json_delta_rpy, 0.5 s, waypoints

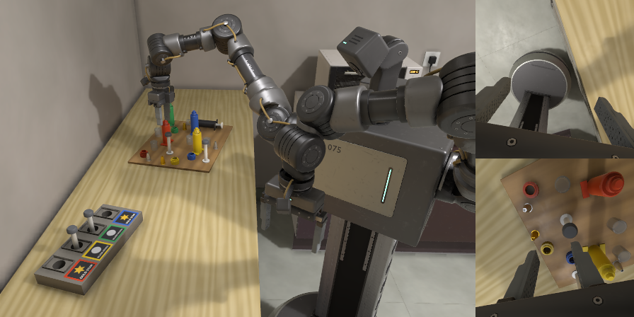R 46 -767 170, 1 0 -100, -97 -23 -1, 42. L 384 -44 214, 0 0 -100, 0 -100 0, 110. Base. Camera 949 213 742, -71 -50 -49, -58 81 1

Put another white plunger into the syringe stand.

{"right": {"position": {"x": -24.7, "y": -10.0, "z": -40.2}, "rotation": {"roll": 0.0, "pitch": 0.4, "yaw": -1.4}}, "left": {"position": {"x": 0.1, "y": -0.2, "z": 0.0}}, "base": {"forward": -0.1, "left": 0.0, "turn_left": 0.0}}
